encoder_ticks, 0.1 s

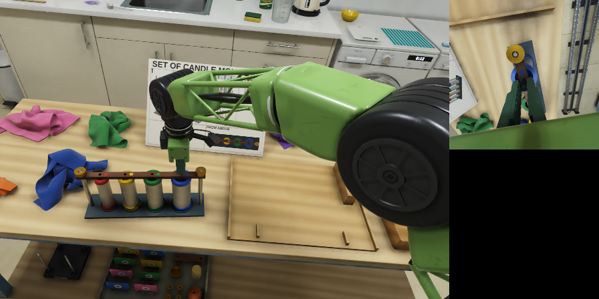R joints -15 48 68 -1 64 128, 1000 255 156, 0 -2 -100, -93 38 0, 12. Torso joints 570. Base. Camera 473 441 760, 63 -37 -68, -45 -89 8
1873,2592,2826,2037,2779,3504,12,570,0,0,2048

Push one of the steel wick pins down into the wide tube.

1873,2596,2832,2037,2771,3504,0,570,0,0,2048
